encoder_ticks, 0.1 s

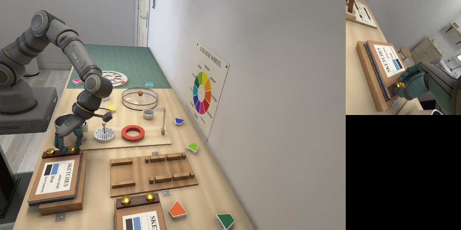R joints 6 42 -48 87 -5 73 110, 316 -350 877, 1 -1 -100, -92 -39 0, 14, tips 14 26 104, 20 53 105, 5 52 105. Torso joints 467. Base. Camera 437 -879 1350, 29 79 -54, 95 -27 13
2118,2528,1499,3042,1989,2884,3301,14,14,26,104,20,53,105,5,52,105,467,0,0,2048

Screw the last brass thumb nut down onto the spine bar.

2277,2687,1502,2771,2203,3211,3590,0,16,40,100,19,46,103,5,45,102,468,0,0,2048
